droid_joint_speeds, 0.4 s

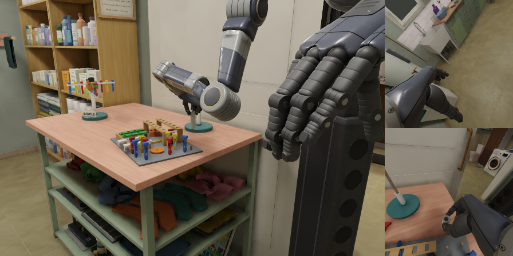R joints -32 29 93 102 -75 -99 127, 173 -472 947, -9 -46 -88, -98 19 0, 7, tips 15 30 125, 16 61 126, 7 44 66, -10 41 58, -21 40 53. L joints -59 -55 116 127 77 -93 -6, 284 406 1129, 0 0 -100, -100 0 0, 96, tips 15 12 123, 21 -106 124, 4 -106 125, -13 -107 122, -28 -104 102. Torso joints 700. Base. Camera 486 626 1215, -26 -92 -28, -96 27 0

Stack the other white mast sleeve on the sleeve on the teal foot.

[1.25, 0.32, -0.73, -0.06, -0.27, 0.12, -0.60, 1.00, 0.000, 0.000, 0.000, 0.000, 0.000, 0.000, 0.000, 0.000, -0.004, -0.001, 0.002, -0.004, -0.001, 0.002, -0.003, 0.00, 0.00, 0.00, 0.00, 0.00, 0.00, 0.00, 0.00, 0.000, 0.000, 0.000, 0.000, 0.000, 0.000, 0.000, 0.000, 0.000, 0.000, 0.000, 0.000, 0.000, 0.000, 0.000, 0.000, 0.000, 0.000, 0.000]
